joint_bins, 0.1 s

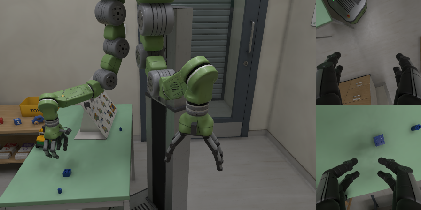R joints -13 -7 24 73 145 109 116, 436 -113 812, -1 -1 -100, 74 68 -1, 48, tips 19 -33 146, 18 31 146, -18 31 146, -18 -31 147. L joints 75 -27 83 62 73 -163 -50, 179 555 1066, 0 0 -100, -65 76 0, 126, tips 18 74 147, 18 -74 147, -18 -74 147, -18 74 147. Torso joints 834. Base. Camera 611 1027 1507, -50 -77 -40, -84 55 0

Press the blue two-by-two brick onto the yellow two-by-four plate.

122 133 125 123 131 123 123 99 128 128 128 128 128 128 128 128 128 128 128 128 128 128 128 128 128 128 128 255 128 128 128 128 128 128 128 128 128 128 128 128 128 128 128 128
